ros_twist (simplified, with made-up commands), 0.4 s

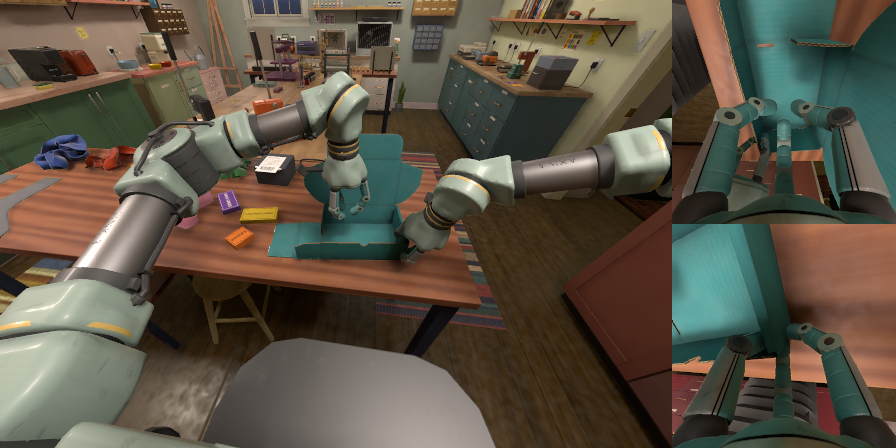R 490 -108 37, 20 19 -96, -57 -77 -28, 5, tips 0 -13 150, 11 5 148, -6 2 146. L 530 49 123, 5 -5 -100, 81 58 1, 20, tips 0 18 147, 16 -9 146, -15 -9 147. Base. Camera 108 11 470, 72 11 -68, 14 -99 0

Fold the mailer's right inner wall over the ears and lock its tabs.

right_twist: {linear: {x: 0.000, y: 0.000, z: 0.000}, angular: {x: 0.00, y: 0.00, z: 0.00}}
right_gripper: {position: 0.000}
right_thumb: {thumb_x: 0.000, thumb_y: 0.000, thumb_z: 0.000}
right_index: {index_x: 0.000, index_y: 0.000, index_z: 0.000}
right_middle: {middle_x: 0.000, middle_y: 0.000, middle_z: 0.000}
left_twist: {linear: {x: 0.041, y: -0.113, z: -0.001}, angular: {x: -0.27, y: 0.22, z: 1.55}}
left_gripper: {position: 0.020}
left_thumb: {thumb_x: 0.000, thumb_y: 0.000, thumb_z: 0.000}
left_index: {index_x: 0.000, index_y: 0.000, index_z: 0.000}
left_middle: {middle_x: 0.000, middle_y: 0.000, middle_z: 0.000}
cmd_vel: {linear: {x: 0.000, y: 0.000}, angular: {z: 0.000}}
